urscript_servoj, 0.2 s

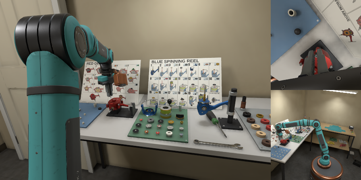R joints -17 18 87 0 75 133, 799 234 94, 0 1 -100, 91 -43 -1, 8. Base. Camera -18 -216 430, 89 31 -33, 31 -95 -7
servoj([-0.3054, 0.3193, 1.5169, 0.0082, 1.3031, 2.3130])
rq_move(236)
set_base([0.000, 0.000, 0.0000])

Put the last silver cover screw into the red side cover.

servoj([-0.3015, 0.3236, 1.5282, 0.0032, 1.2850, 2.3118])
rq_move(237)
